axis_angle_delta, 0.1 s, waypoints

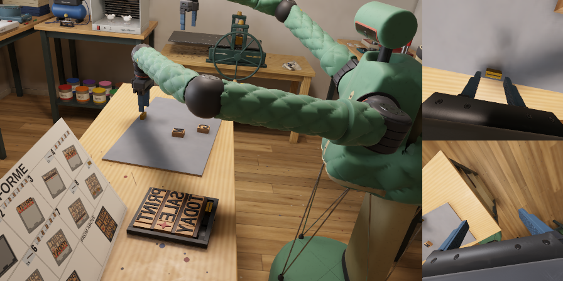R 857 -501 298, 0 0 -100, -22 -98 0, 110. L 910 2 61, 0 -1 -100, 1 100 -1, 50. Base. Camera 456 1272 652, 12 -87 -48, -98 -17 8

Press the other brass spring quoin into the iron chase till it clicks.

right position: 0.0 0.0 0.0; rotation: 0.04 -0.15 0.99 0.9
left position: 0.0 0.2 0.0; rotation: 0.51 -0.22 0.83 0.9
base: 0.0 0.0 0.0
